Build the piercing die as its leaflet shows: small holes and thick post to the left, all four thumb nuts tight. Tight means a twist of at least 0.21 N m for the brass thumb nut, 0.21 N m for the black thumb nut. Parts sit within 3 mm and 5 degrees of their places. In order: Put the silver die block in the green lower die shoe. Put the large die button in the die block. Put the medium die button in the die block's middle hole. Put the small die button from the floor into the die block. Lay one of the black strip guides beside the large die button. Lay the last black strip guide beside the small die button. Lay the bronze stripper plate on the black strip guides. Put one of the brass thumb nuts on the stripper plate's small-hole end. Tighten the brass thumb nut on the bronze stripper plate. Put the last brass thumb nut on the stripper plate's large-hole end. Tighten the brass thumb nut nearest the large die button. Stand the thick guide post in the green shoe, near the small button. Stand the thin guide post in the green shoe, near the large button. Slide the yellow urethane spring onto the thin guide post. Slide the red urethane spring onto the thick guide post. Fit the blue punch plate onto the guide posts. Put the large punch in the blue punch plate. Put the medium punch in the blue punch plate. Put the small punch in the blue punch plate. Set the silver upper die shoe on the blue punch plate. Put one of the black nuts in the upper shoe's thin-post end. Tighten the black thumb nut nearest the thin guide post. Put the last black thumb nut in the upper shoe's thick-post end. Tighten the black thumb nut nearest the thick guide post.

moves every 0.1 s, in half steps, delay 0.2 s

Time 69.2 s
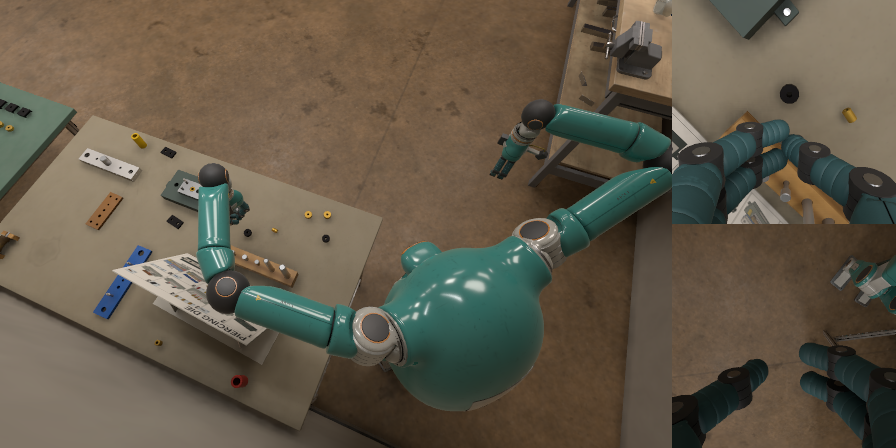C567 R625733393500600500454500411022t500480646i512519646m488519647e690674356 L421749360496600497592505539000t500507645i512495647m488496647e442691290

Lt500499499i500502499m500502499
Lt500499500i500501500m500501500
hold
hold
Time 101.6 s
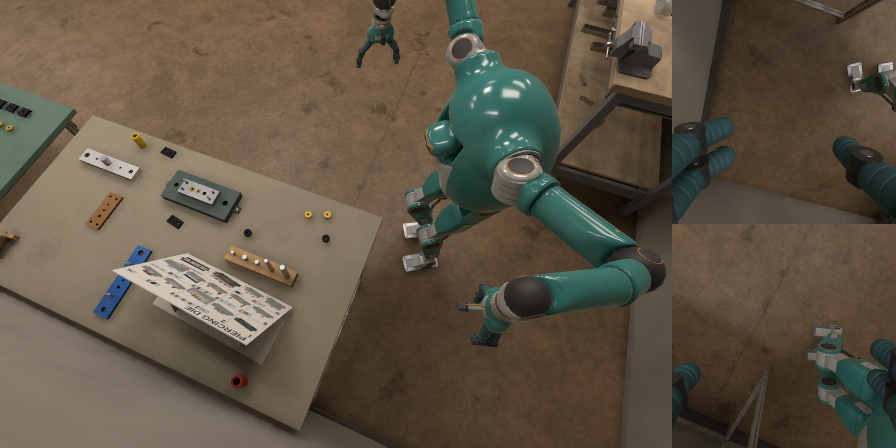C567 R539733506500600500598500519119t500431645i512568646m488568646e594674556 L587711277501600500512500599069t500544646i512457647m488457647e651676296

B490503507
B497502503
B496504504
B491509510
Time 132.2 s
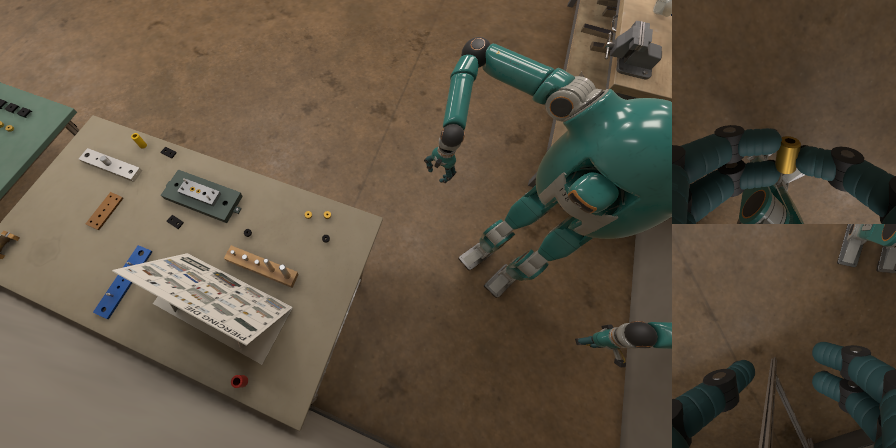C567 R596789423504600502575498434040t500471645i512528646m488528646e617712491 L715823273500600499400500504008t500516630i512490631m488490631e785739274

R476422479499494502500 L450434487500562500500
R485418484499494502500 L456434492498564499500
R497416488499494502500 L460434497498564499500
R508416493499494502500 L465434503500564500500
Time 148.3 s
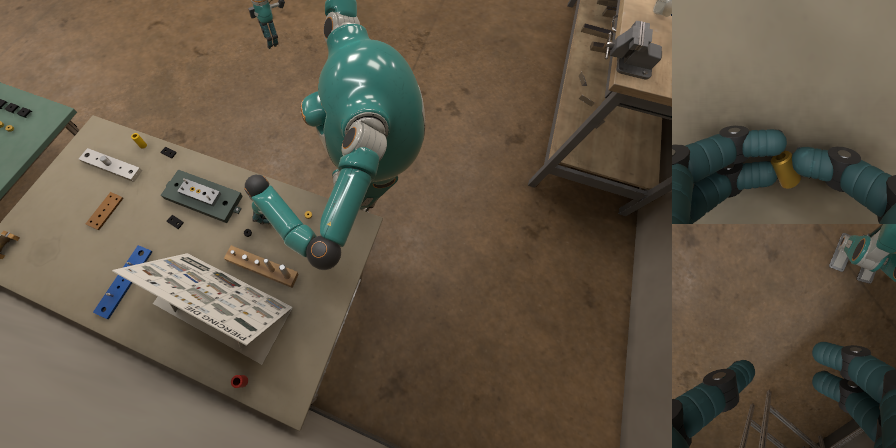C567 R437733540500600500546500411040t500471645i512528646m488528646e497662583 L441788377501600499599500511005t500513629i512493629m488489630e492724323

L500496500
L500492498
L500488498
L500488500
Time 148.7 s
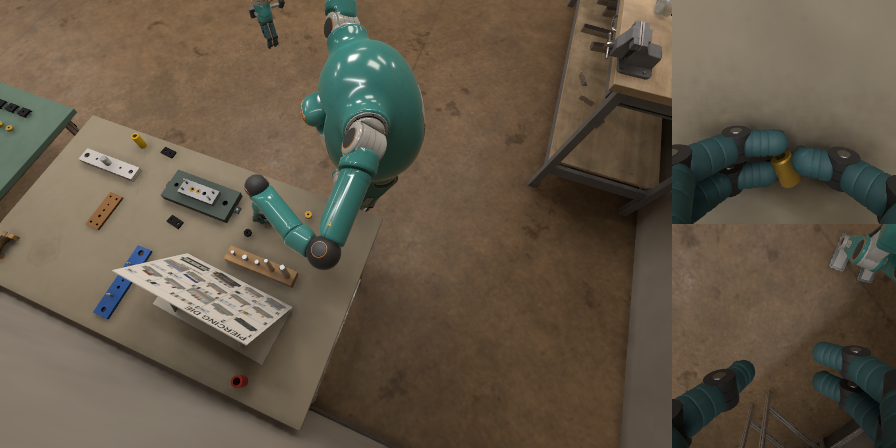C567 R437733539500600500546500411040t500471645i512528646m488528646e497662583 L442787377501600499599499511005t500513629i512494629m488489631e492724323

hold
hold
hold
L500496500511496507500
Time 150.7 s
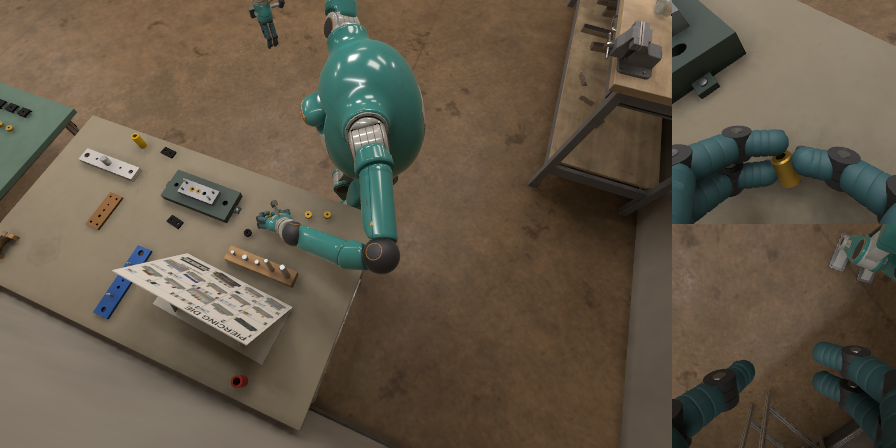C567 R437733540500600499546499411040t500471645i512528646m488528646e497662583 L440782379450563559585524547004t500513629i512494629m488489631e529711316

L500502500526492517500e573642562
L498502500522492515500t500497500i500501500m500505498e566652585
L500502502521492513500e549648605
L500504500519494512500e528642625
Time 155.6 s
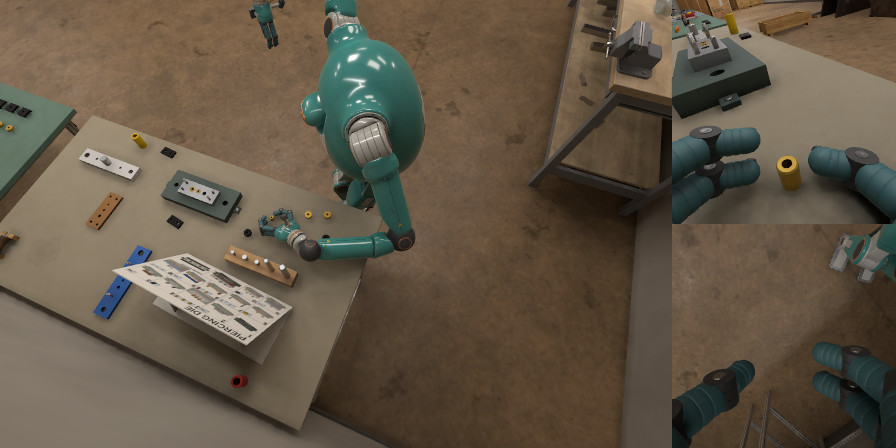C567 R437733540500600500546500411040t500471645i512528646m488528646e497662583 L440783379433530568574523563029t500524630i512477630m488477631e552769351

L500456500
L500458498
L500468500
L500484500
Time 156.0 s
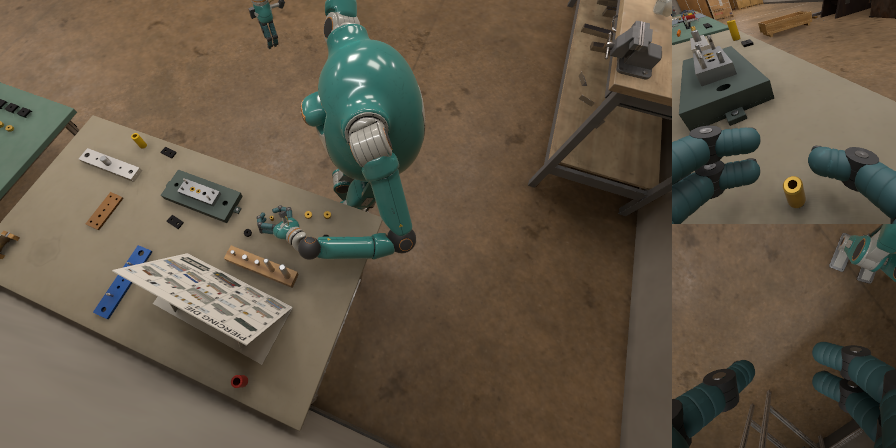C567 R437733540500600500546500411040t500471645i512528646m488528646e497662583 L440778379433530568574523563029t500524630i512477630m488477631e552767348

hold
L500500500
hold
Li500499501m500499500
Lt500506506i500494506m500494505
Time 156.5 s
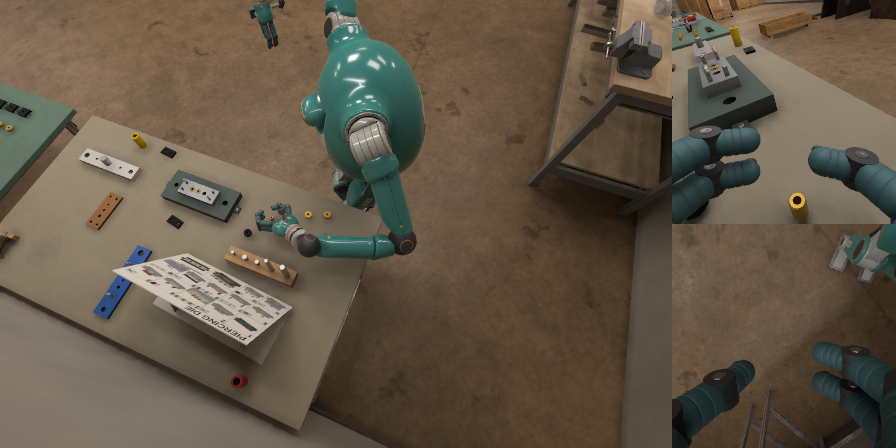C567 R437733540500600500546500411040t500471645i512528646m488528646e497662583 L440772378433530568574523563029t500524630i512477630m488477631e552765346

Lt500520515i500478515m500478514
Lt500538517i500461516m500461516
Lt500539511i500456510m500456510
Lt500529502
Lt500518498m500484499
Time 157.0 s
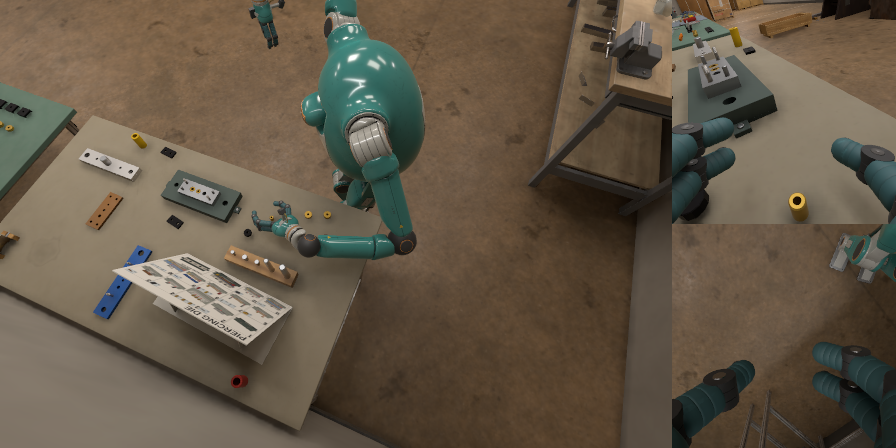C567 R437733540500600500546500411040t500471645i512528646m488528646e497662583 L440772379433530568574523563084t500550647i512449647m488450647e552765347

Lm500495499
hold
L500500500500500498500t500496500i500504500m500504500
L500498500495496489500t500488500i500512500m500512500
L500496500488490480500
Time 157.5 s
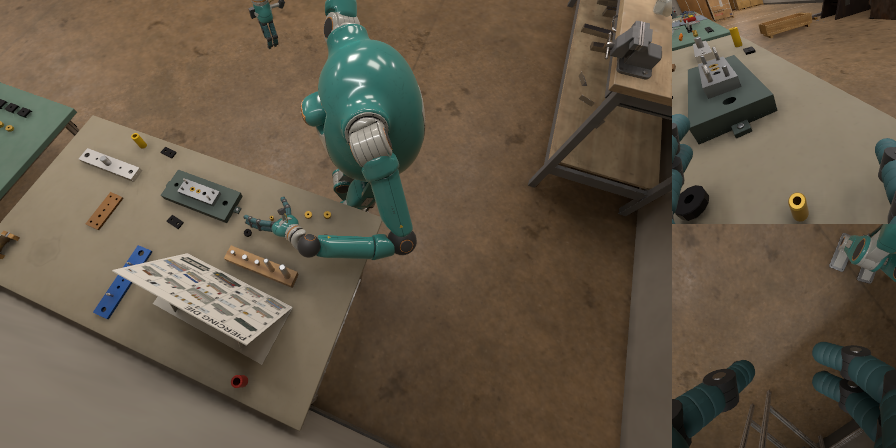C567 R437733540500600500546500411040t500471645i512528646m488528646e497662583 L440772379433530568574523563126t500575646i512426647m488426647e552765347

L502494500487490476500t500490499i500510499m500510499
L502494498487490476500t500493499i500509499m500510499
L502496500485490476500t500494500i500510500m500511500
L502496500485490476500t500495500i500511500m500512500
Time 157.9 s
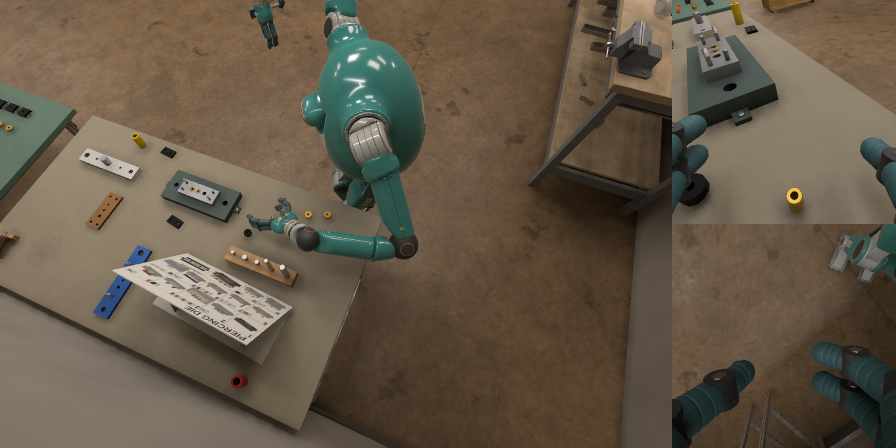C567 R437733540500600500546500411040t500471645i512528646m488528646e497662583 L440772378434543562573517566107t500563646i512439647m488438647e552759340

L502496500487490474500t500494500i500512500m500512500
L502496500487490474500t500493500i500511500m500512500
L500496500487490476500t500492500i500511500m500512500
L500496500487490476500t500491500i500512500m500512500
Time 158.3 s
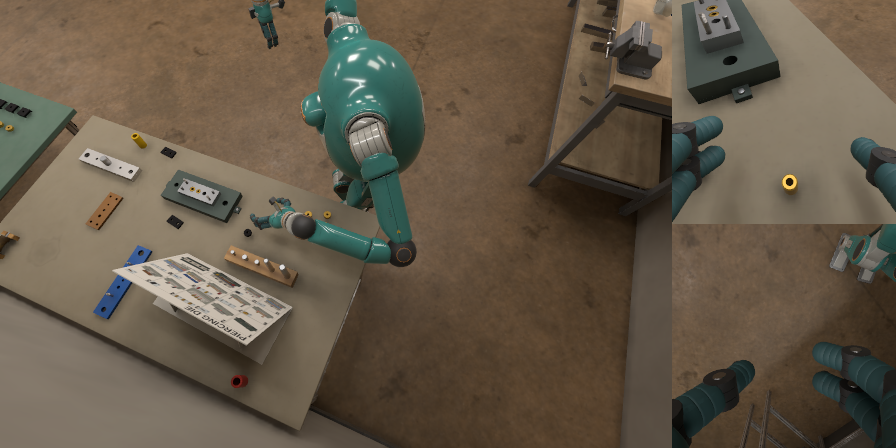C567 R437733540500600500546500411040t500471645i512528646m488528646e497662583 L441771378440561551571511570087t500556646i512451647m488452647e547750331

L500498500487490476500t500491500i500512500m500512500
L500498500485490476500t500491500i500512500m500512500
L500496500485490474500t500491500i500512500m500512500
L500496500487490474500t500489500i500506500m500505500
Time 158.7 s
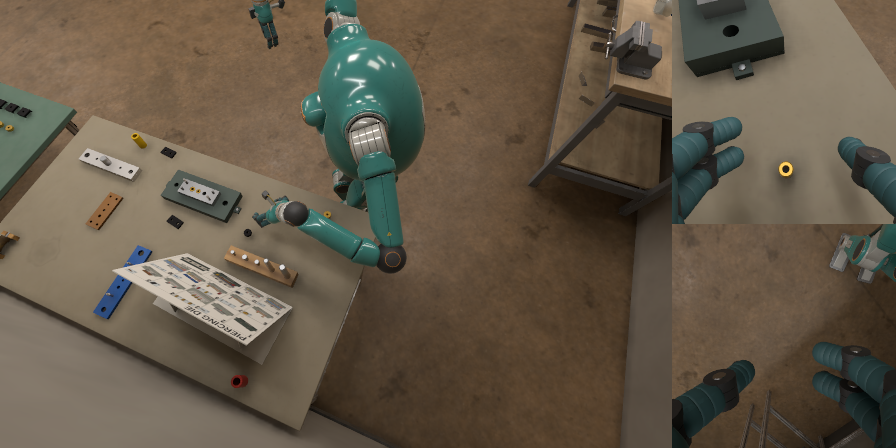C567 R437733540500600500546500411040t500471645i512528646m488528646e497662583 L441771377448576540566506574064t500546646i512464647m488465647e538743325

L500498500487490476500t500488500i500506500m500505500
L500498500487490476500t500488500
L500498500487490476500t500499500
L500498500487490474500t500496499i500505499m500505499
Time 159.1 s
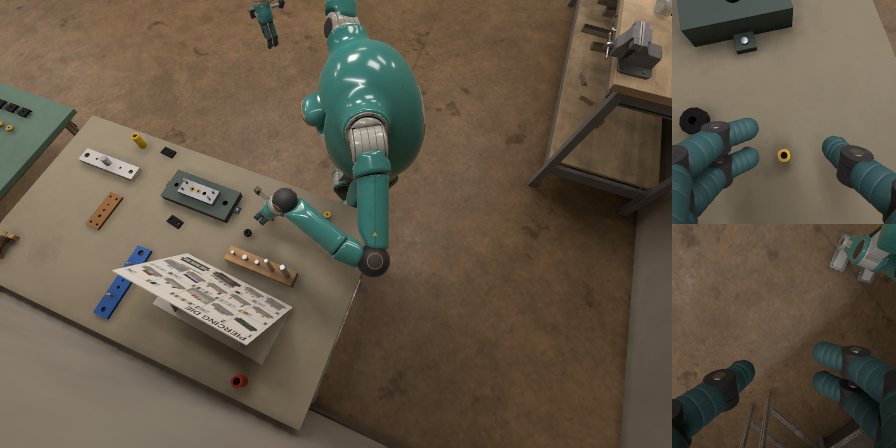C567 R437733540500600500546500411040t500471645i512528646m488528646e497662583 L441771377461588527561503579042t500534646i512474647m488475647e524735321

L500498500485490474500t500498500i500501500m500501500
L500498500485490476500t500494499i500503499m500502499
L500498500487490476500t500497500i500498500m500498500
L500498500487490476500i500500499m500501500
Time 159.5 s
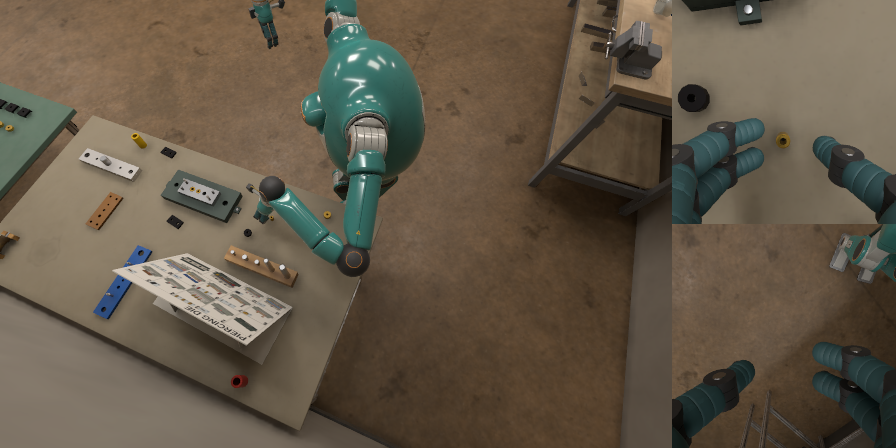C567 R437733540500600500546500411040t500471645i512528646m488528646e497662583 L442770377475595516555500583034t500529645i512478647m488478646e510731320

L500498500487490474500t500499500i500498500m500498500e438484512
L498498500487490476500e444476511
L498498500492494487500t500499500m500499500
hold
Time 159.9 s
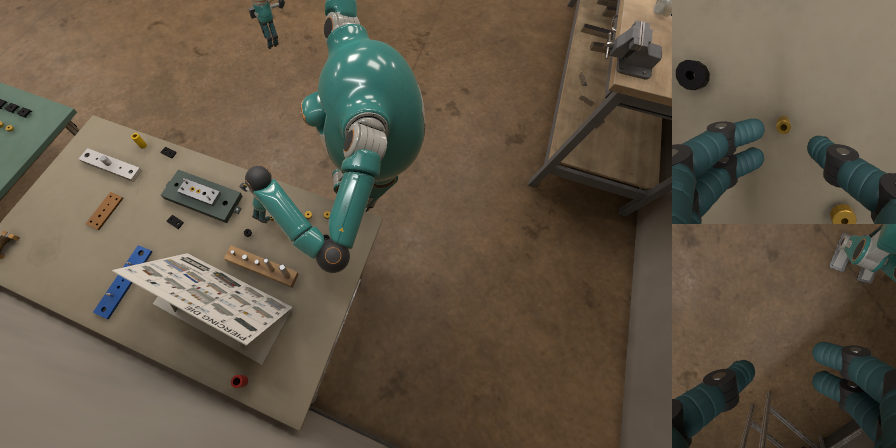C567 R437733540500600500545500411040t500471645i512528646m488528646e497662583 L442770376495600503548499588030t500525645i512478646m488478646e496729323

L502502500
L502500500500500500500
L500504500
L498524502e502494496
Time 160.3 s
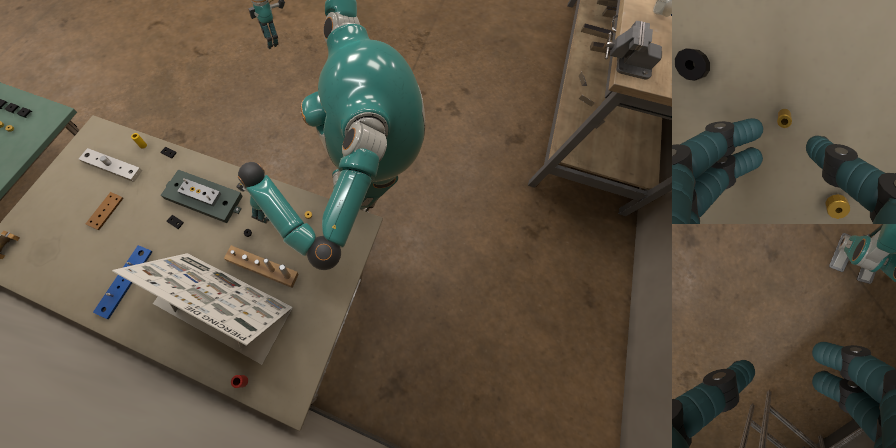C567 R437733540500600500546500411040t500471645i512528646m488528646e497662583 L442770376501600500545500589030t500524645i512477646m488477646e492727324

L498542502500498500500e502492496
L498544500e504502499
L498538498
L500530500
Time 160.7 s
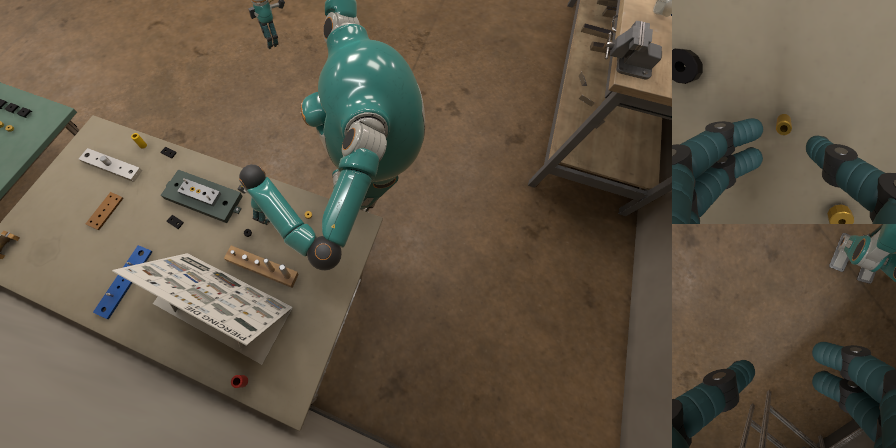C567 R437733540500600500546500411040t500471645i512528646m488528646e497662583 L442775376501600499545500589030t500524645i512477646m488477646e492727323

L500520500
hold
hold
hold
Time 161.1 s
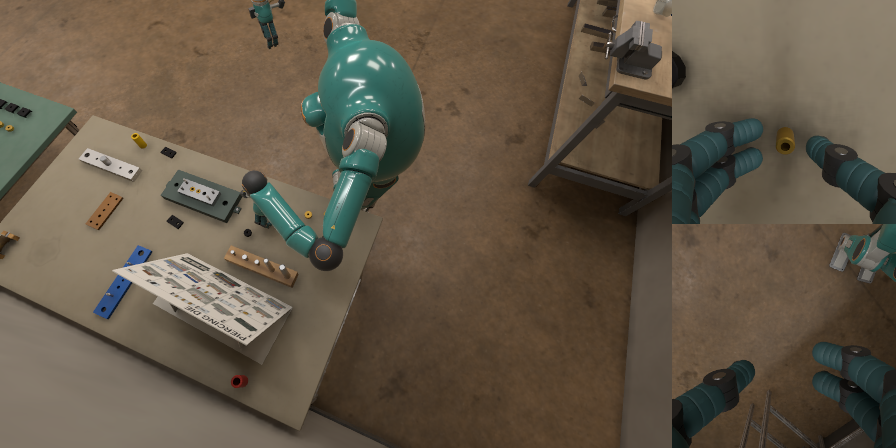C567 R437733540500600500546500411040t500471645i512528646m488528646e497662583 L442781376501600499545500590030t500524645i512477646m488477646e494729324

Lt500496500i500504500m500504500
hold
Lt500496500
Lt500496500i500504500m500504500
Lt500496500i500504500m500504500
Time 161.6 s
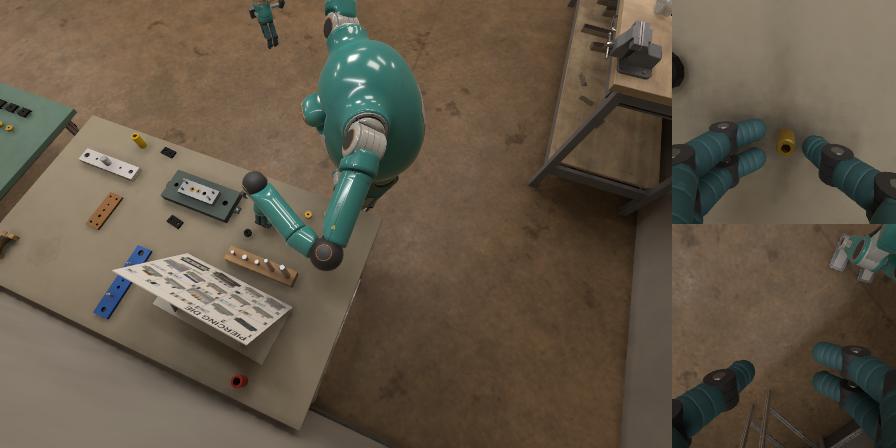C567 R437733540500600500546500411040t500471645i512528646m488528646e497662583 L442781376501600499545500589024t500521645i512480646m488480646e494729324

Lt500496500i500504500
Lt500496500i500504500m500504500
Lt500496500i500504500m500504500
Lt500496500i500504500
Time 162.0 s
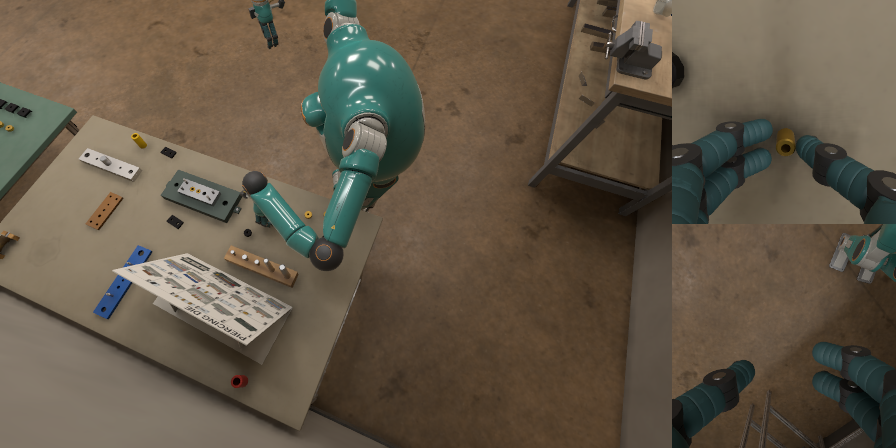C567 R437733540500600500546500411040t500471645i512528646m488528646e497662583 L442781376501600499545500589016t500517645i512484646m488484646e494729324

Lt500496500i500504500m500504500
Lt500496500i500504500m500504500
Lt500496500i500504500m500504500
Lt500501500i500504500m500499500
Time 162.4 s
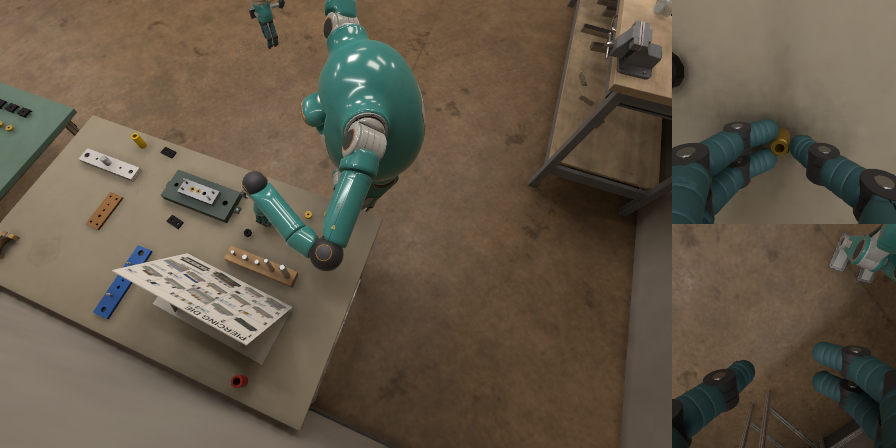C567 R437733540500600500546500411040t500471645i512528646m488528646e497662583 L442781376501600499545500589007t500512645i512489646m488488646e494729324

Lt500499500i500501500m500501500
Lt500495498i500502499m500503499
hold
Lt500496498i500502499
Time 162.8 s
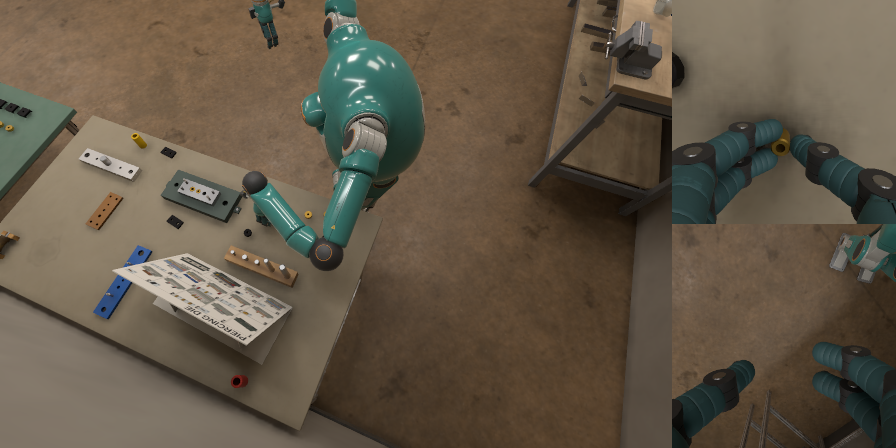C567 R437733540500600500546500411040t500471645i512528646m488528646e497662583 L442781376501600499545500589006t500513646i512491647m488488647e494729324

Lt500497499m500504499
Li500503499
hold
hold
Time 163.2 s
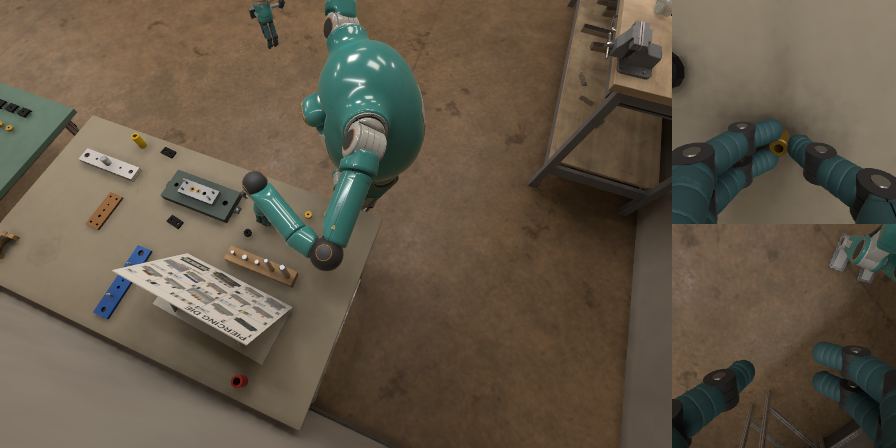C567 R437733540500600500546500411040t500471645i512528646m488528646e497662583 L442781376501600499545500589004t500511645i512491646m488489647e494729324

L500494500t500496498i500502499
L500484500
L496468501
L487454504m500504498
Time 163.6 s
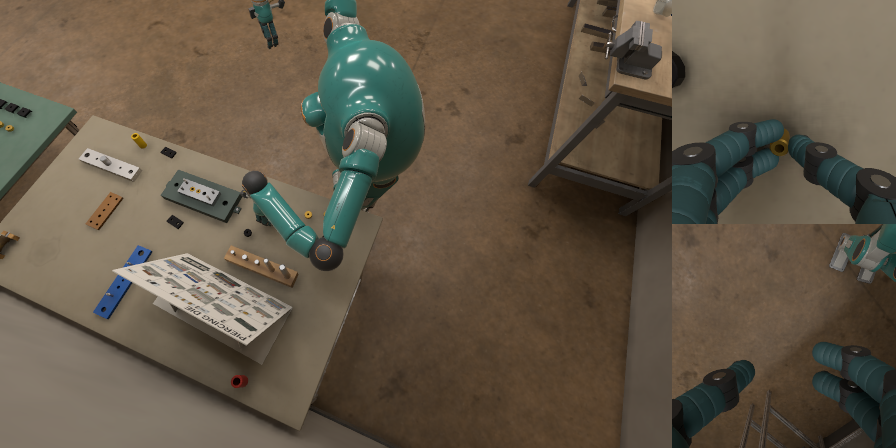C567 R437733540500600500546500411040t500471645i512528646m488528646e497662583 L442781376501600499545500589004t500511646i512492646m488489647e494729324

L466440512500498500500t500496499e456470511
L445434521498498500500e435450518
L426438527498498500500e424448529
L418448530498496500500e422454538
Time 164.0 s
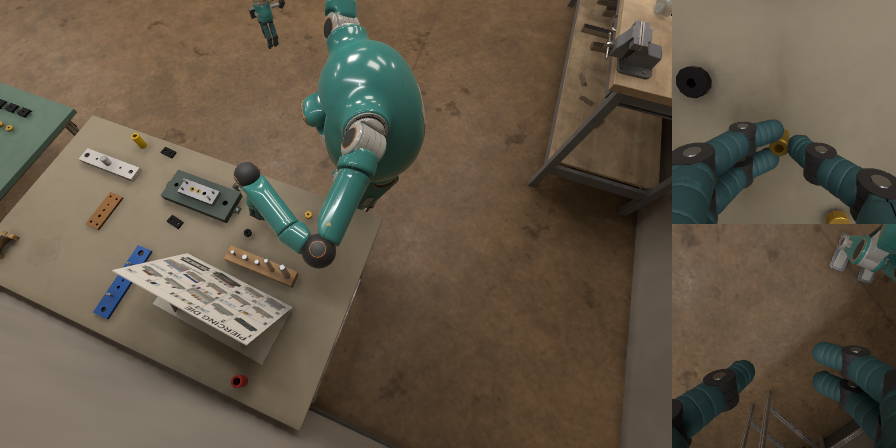C567 R437733539500600500546500411040t500471645i512528646m488528646e497662582 L437770378501600499544500590003t500511645i512491646m488489646e489724324

L413462533e424468545
L409468533498498502500e427466549
L409478535498496502500m500505498e430476556
L407482534e434486562
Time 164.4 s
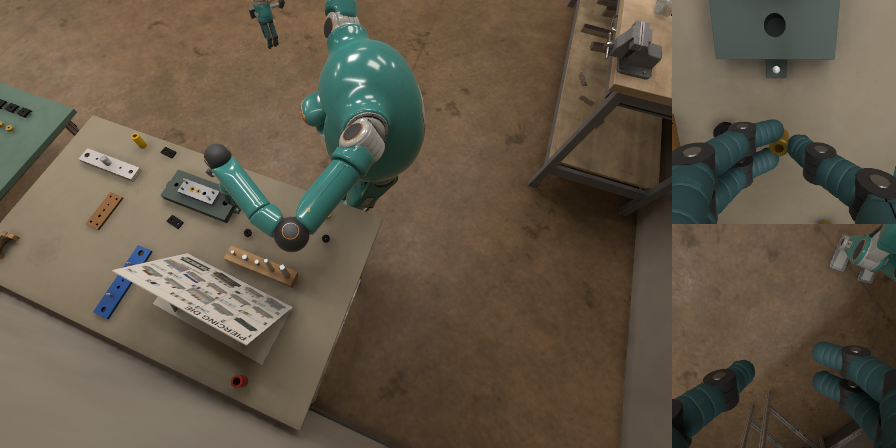C567 R437733540500600500546500411040t500471645i512528646m488528646e497662583 L418759385501600498542501591003t500511646i512491646m488489646e472714333

L407494534498498502500
L405504534498496504500
L407520534
L417536532498498504500
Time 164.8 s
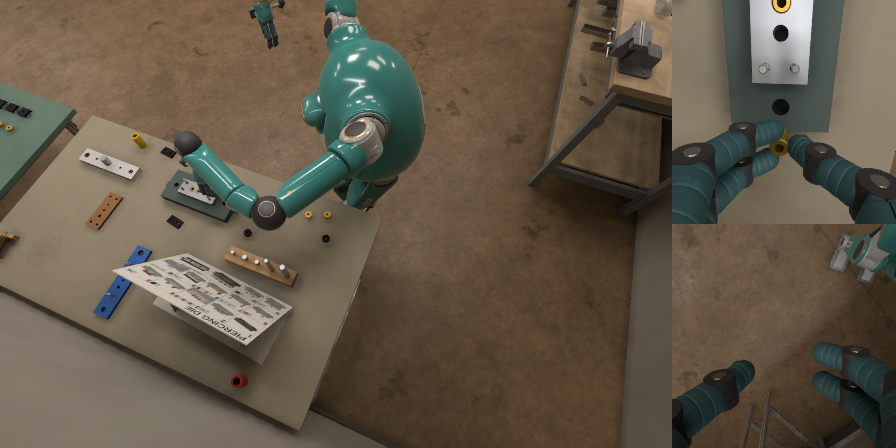C567 R437733540500600500546500411040t500471645i512528646m488528646e497662583 L400756391501600497540503592003t500511646i512491646m488489646e456711346

L443546521
L468546510
L488532502
hold
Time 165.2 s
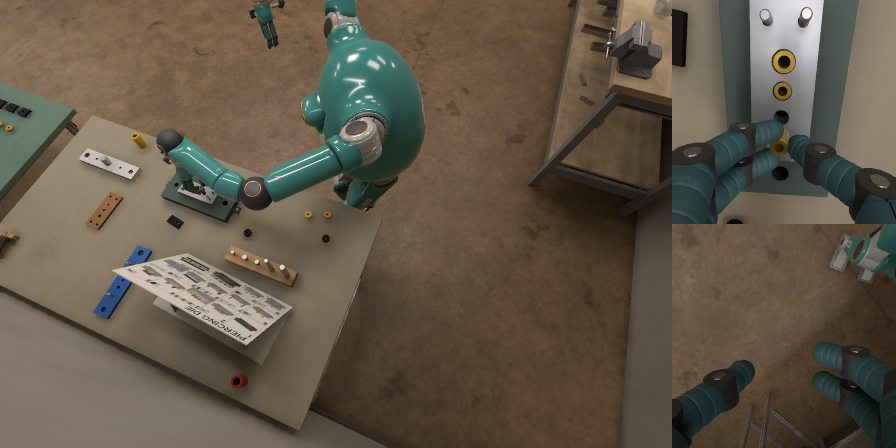C567 R437733540500600500546500411040t500471645i512528646m488528646e497662583 L382764398500600495538504592003t500511646i512491646m488489646e446712362

hold
hold
L502502500
L502506500502498500500
L502508498
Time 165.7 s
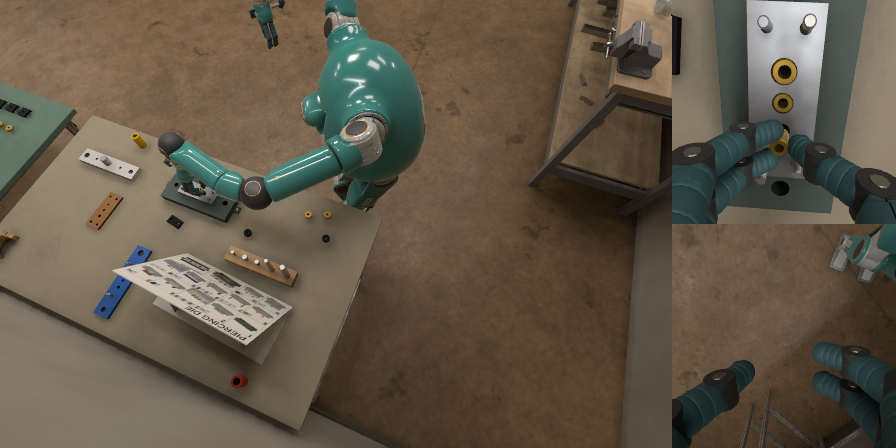C567 R437733540500600500546500411040t500471645i512528646m488528646e497662583 L381767398499600495538505592003t500511646i512491646m488489646e446714363

L500508498
L500508500
L500510502
L500510500
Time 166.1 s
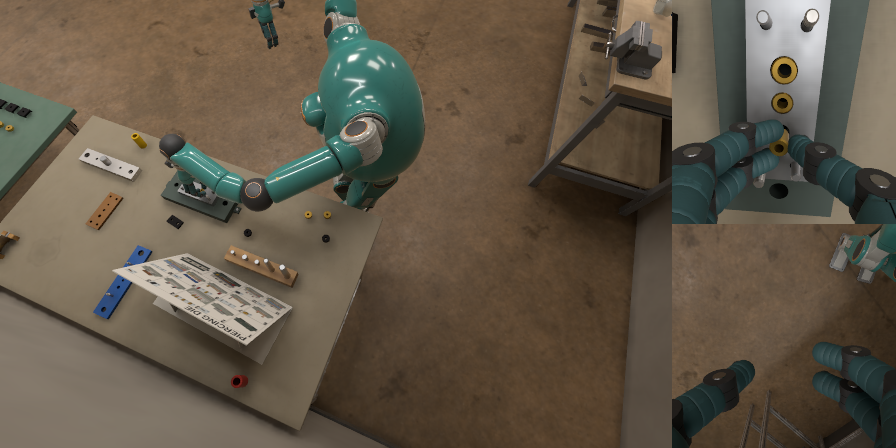C567 R437733540500600500546500411040t500471645i512528646m488528646e497662583 L382768398499600496538504593003t500511646i512491646m488489646e446715363

L500512500
hold
L500504500
hold
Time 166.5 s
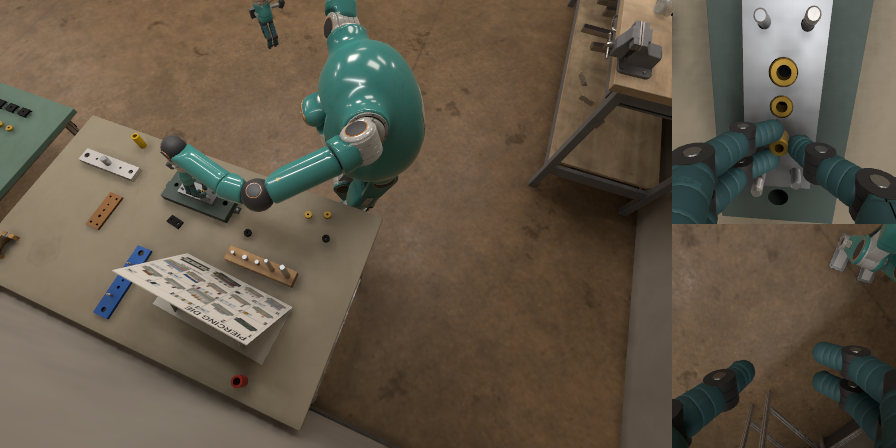C567 R437733540500600500546500411040t500471645i512528646m488528646e497662583 L382770398499600496538504593003t500511646i512491646m488489646e446716363

hold
Li500501500m500503499
Lt500499500m500501500
Lt500501500i500499500m500499500
Lt500502500i500498500m500498500
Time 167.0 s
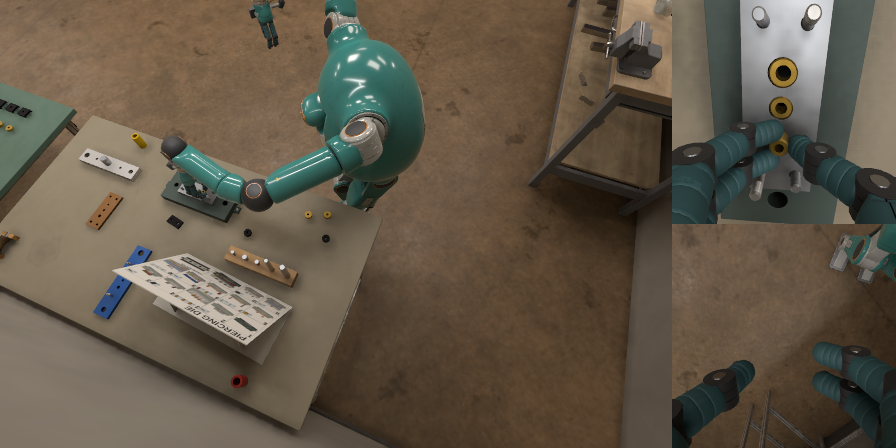C567 R437733540500600500546500411040t500471645i512528646m488528646e497662583 L382771398499600496538504593003t500511646i512491646m488489646e446716363

Lt500504500i500496500m500497500
Lt500505500i500495500m500496500
Lt500506500i500494500m500495500
Lt500506500i500496500m500498500
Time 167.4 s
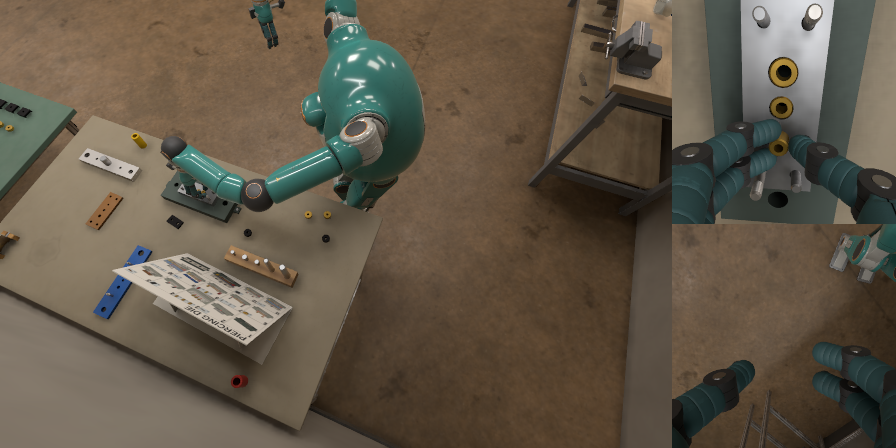C567 R437733540500600500546500411040t500471645i512528646m488528646e497662583 L382771398499600496538504593007t500512645i512489646m488487647e446716363

hold
Lt500503500
hold
L500494500
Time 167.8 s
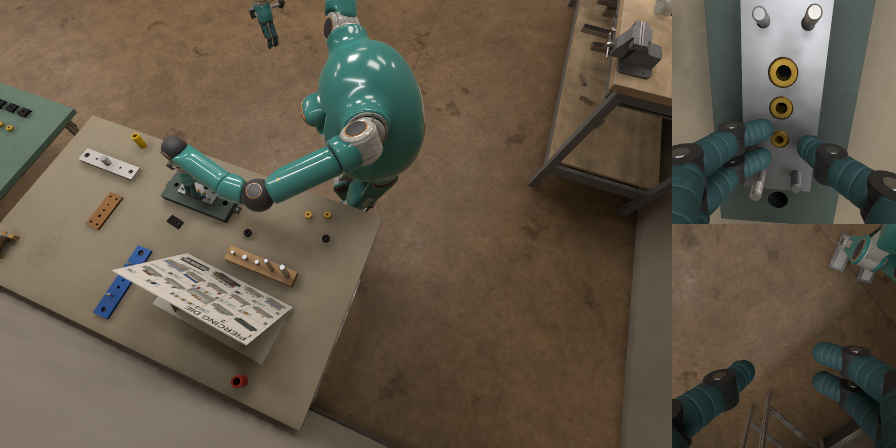C567 R437733540500600500546500411040t500471645i512528646m488528646e497662583 L382771398499600496538504593017t500518645i512484646m488484647e446716363

L500488500
L500478500t500498500
L500472500
L500480500
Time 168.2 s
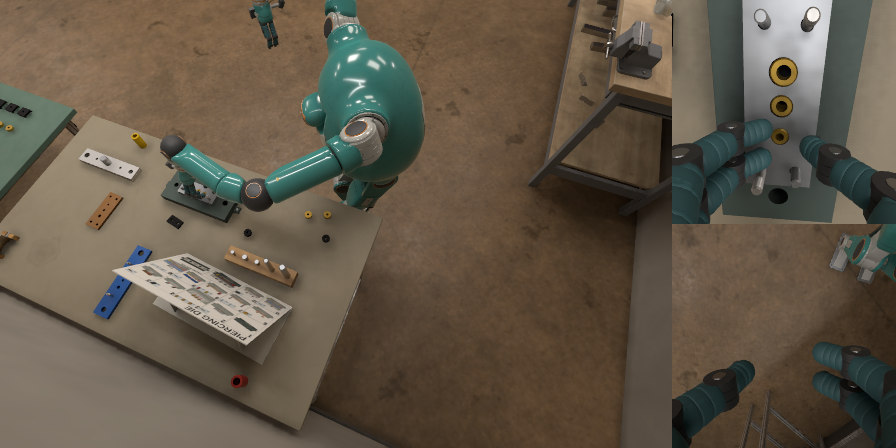C567 R437733540500600500546500411040t500471645i512528646m488528646e497662583 L382769398499600496538504593019t500520645i512484646m488484647e446715363

hold
hold
L507488505500488500500t500504500i500495500m500495500
L519474510502474500500t500513500i500487500m500487500
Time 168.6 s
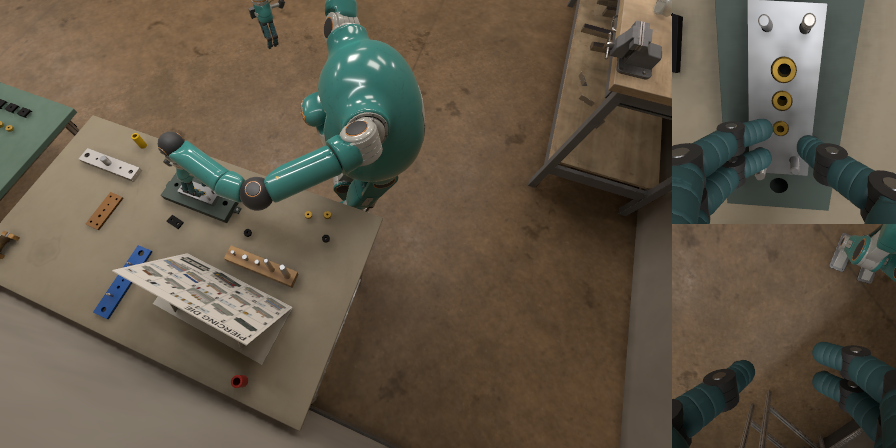C567 R437733540500600500546500411040t500471645i512528646m488528646e497662583 L382766398499600496538504593017t500518645i512484646m488484647e446713363

L528458516502462498500t500521500i500479500m500479500
L534450520502452498500t500518500i500481500m500481500
L530454520502456498500
L523466513502466498500t500505500e503474492
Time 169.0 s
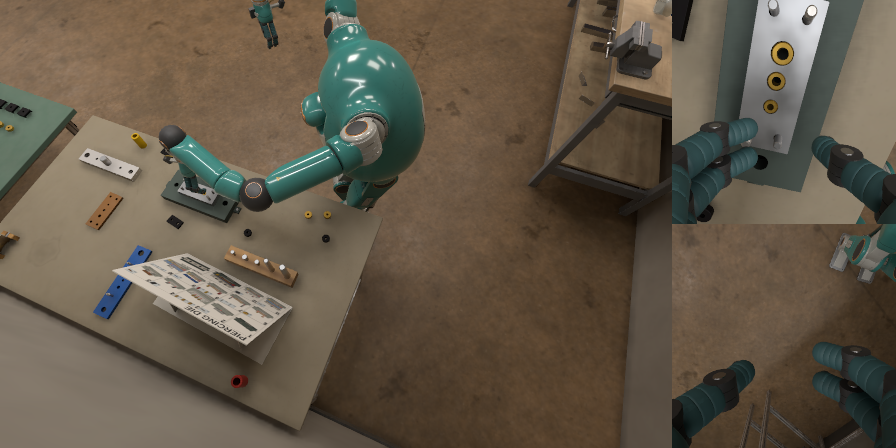C567 R437733540500600500546500411040t500471645i512528646m488528646e497662583 L386759401500600497516503599045t500532646i512470647m488470647e447712361

L511482507500482500500e501476494
hold
L500502500500500498500
hold
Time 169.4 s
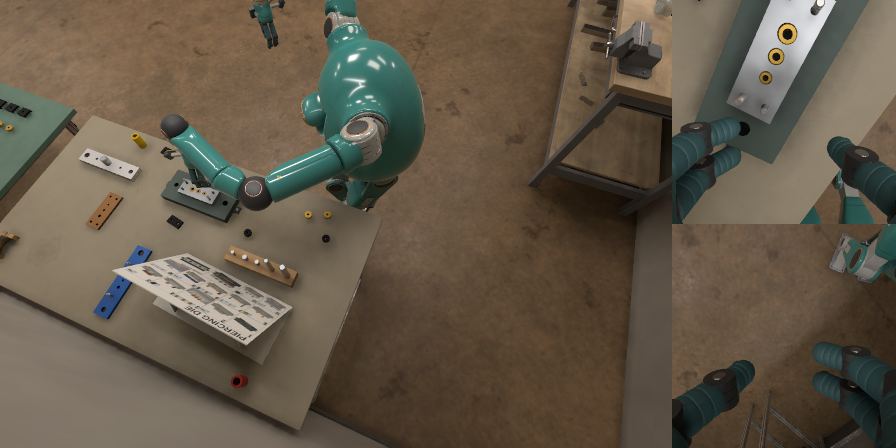C567 R437733540500600500545500411040t500471645i512528646m488528646e497662583 L390753403500600497495503600061t500540645i512461646m488461647e448707359

hold
hold
B504497504
B511493511
B518487519
